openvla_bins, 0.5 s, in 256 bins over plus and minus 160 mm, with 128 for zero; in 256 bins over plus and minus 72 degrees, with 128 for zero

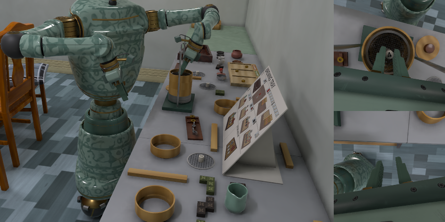R -164 -60 1171, 34 82 46, 11 45 -89, 28. L 67 -188 1414, -43 78 45, 15 -44 89, 17. Base. Camera 618, 4 -90 -44

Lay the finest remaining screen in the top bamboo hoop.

128 128 128 128 128 128 64 128 137 132 128 128 128 0 128 128 128
